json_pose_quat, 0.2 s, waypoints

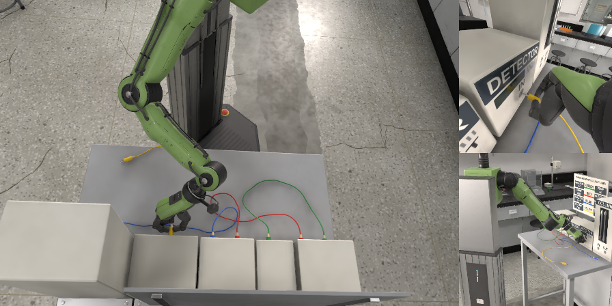R 321 -582 43, 25 -34 -91, -70 -71 7, 1, tips 18 35 106, 19 56 108, 6 45 62, -10 43 56. Base. Camera 546 -714 1008, -24 40 -88, 76 65 9
{"arm": {"position": [0.321, -0.582, 0.043], "rotation": [0.112, 0.907, -0.362, 0.185], "gripper": 0.001, "thumb": [0.018, 0.035, 0.106], "index": [0.019, 0.056, 0.108], "middle": [0.006, 0.045, 0.062], "ring": [-0.010, 0.043, 0.056]}, "base": [0.000, 0.000, 0.000]}

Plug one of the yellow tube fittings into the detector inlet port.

{"arm": {"position": [0.323, -0.588, 0.039], "rotation": [0.112, 0.906, -0.364, 0.184], "gripper": 0.000, "thumb": [0.023, 0.058, 0.091], "index": [0.024, 0.033, 0.088], "middle": [0.006, 0.045, 0.063]}}
